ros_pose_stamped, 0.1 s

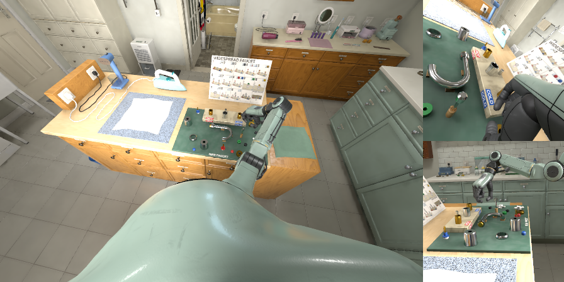R 642 -358 67, 1 0 -100, 87 49 1, 13, tips 22 34 129, 23 79 131, 8 53 89, -14 48 79. Camera 100 -13 762, 55 -10 -83, -18 -98 0
pose: {position: {x: 0.6422, y: -0.3576, z: 0.0668}, orientation: {x: 0.505, y: 0.863, z: 0.004, w: 0.002}}
gripper: {position: 0.0129}
thumb: {thumb_x: 0.0220, thumb_y: 0.0339, thumb_z: 0.1288}
index: {index_x: 0.0230, index_y: 0.0793, index_z: 0.1309}
middle: {middle_x: 0.0081, middle_y: 0.0525, middle_z: 0.0892}
ring: {ring_x: -0.0136, ring_y: 0.0482, ring_z: 0.0795}

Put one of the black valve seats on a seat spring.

pose: {position: {x: 0.6169, y: -0.3915, z: 0.0480}, orientation: {x: 0.485, y: 0.874, z: 0.000, w: -0.002}}
gripper: {position: 0.0130}
thumb: {thumb_x: 0.0220, thumb_y: 0.0340, thumb_z: 0.1288}
index: {index_x: 0.0227, index_y: 0.0785, index_z: 0.1307}
middle: {middle_x: 0.0081, middle_y: 0.0525, middle_z: 0.0891}
ring: {ring_x: -0.0136, ring_y: 0.0483, ring_z: 0.0790}
